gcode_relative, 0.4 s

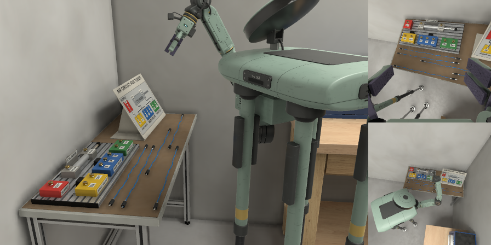R 576 194 1276, 3 59 -81, 92 -33 -21, 120. Base. Camera -723 735 1462, 86 -40 -33, -43 -90 -2

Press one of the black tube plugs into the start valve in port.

G91 G1 X44.3 Y40.8 Z-82.2 A-16.4 B16.7 C-31.0 S120.0
